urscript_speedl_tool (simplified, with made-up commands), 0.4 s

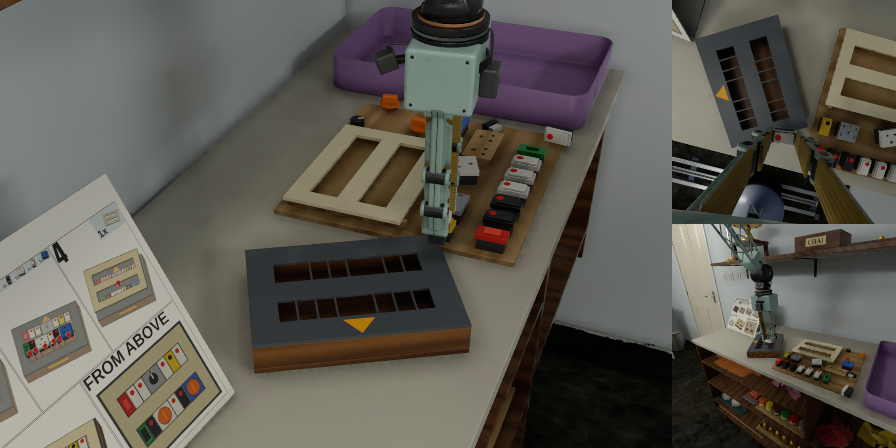R 128 627 968, 1 100 1, 28 -1 96, 45. Base. Camera 758, -1 56 83, 100 1 0

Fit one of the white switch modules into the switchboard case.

speedl(in_tool([0.053, -0.195, 0.042, 0.01, -0.01, -0.83]), a=5)
rq_move(202)
set_base([0.000, 0.000, 0.000])
